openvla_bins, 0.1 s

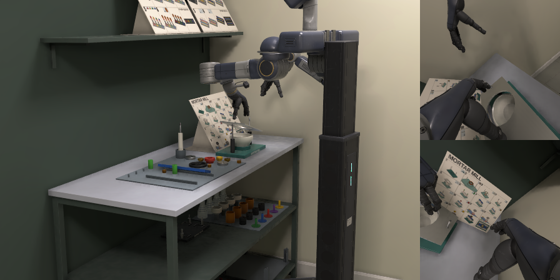R 327 -240 3004, 1 98 20, -79 -12 60, 96, tips 15 -12 123, 21 106 124, 4 106 125, -13 107 122, -28 104 102. L 153 -124 2853, 2 98 21, -56 19 -81, 96, tips 16 12 123, 24 -106 124, 6 -107 126, -10 -40 66, -22 -40 59. Base. Camera 644, -1 -98 -20

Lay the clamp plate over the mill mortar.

128 128 128 128 128 128 255 128 128 128 128 128 128 128 128 128 128 128 128 128 128 128 130 129 131 129 128 126 255 128 128 128 128 128 128 128 128 128 128 128 128 128 128 128 128 128 128
